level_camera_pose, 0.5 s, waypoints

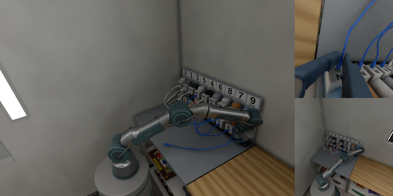R 440 799 809, -13 91 39, -40 -41 82, 12. Base. Camera 867, -6 48 88, 99 13 0
R610700452487591539460459582012 B500500500

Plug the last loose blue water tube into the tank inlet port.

R609700452488591540460459582021
